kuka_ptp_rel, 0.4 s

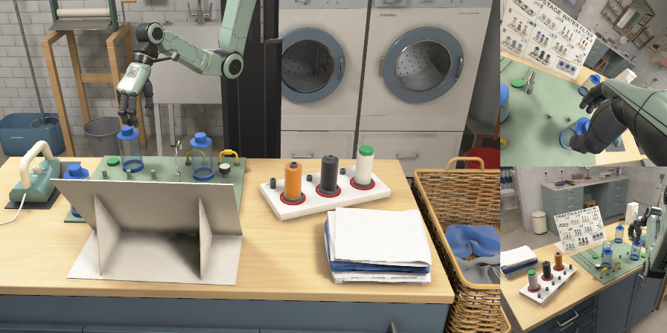R joints 52 13 113 14 -91 -18, 460 -378 1056, 1 0 -100, 87 -49 0, 62, tips 19 16 149, 31 96 149, 8 97 150, -13 48 80. Torso joints 790. Camera 1926 -94 1725, -86 3 -51, 5 100 -2

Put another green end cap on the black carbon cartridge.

PTP_REL {A1 7.56, A2 5.96, A3 -10.21, A4 1.15, A5 3.44, A6 -2.38}
GRIP(62.0)
